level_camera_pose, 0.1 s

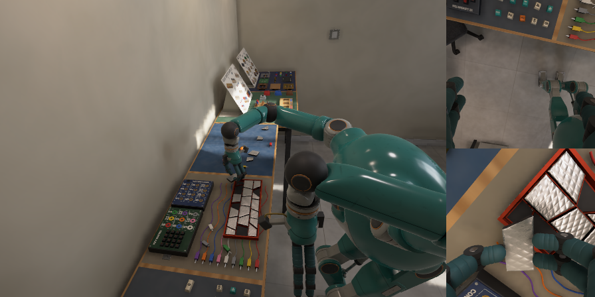R -8 731 952, 2 100 -1, 59 -2 -81, 27, tips 0 -24 130, 12 20 130, -12 20 130. L 121 520 374, 0 100 0, 6 0 100, 126, tips 0 75 145, 12 -74 147, -12 -74 147. Base. Camera 786, -4 52 85, 100 8 0
R498683488502600499559498419027t500500500i500500500m500500500 L530630344500600500506500600126t500500500i500500500m500500500 B500500500

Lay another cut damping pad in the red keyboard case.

R500685482502600500588498452012t500504498i500497499m500497499
